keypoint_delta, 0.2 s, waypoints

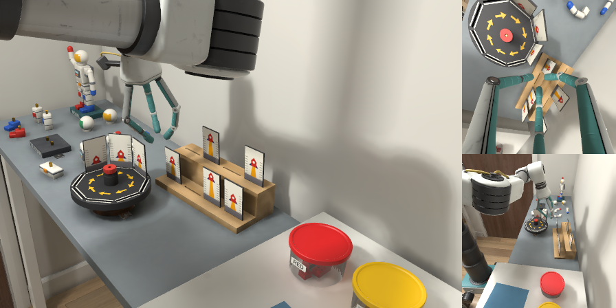R -145 416 912, 14 96 23, 71 -26 65, 25, tips 0 -20 200, 16 10 200, -16 10 200. Base. Camera 583, 2 45 89, 100 -4 0

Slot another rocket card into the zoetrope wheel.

R569500458499500509504494515t500500500i501500500m500500500 B500500500
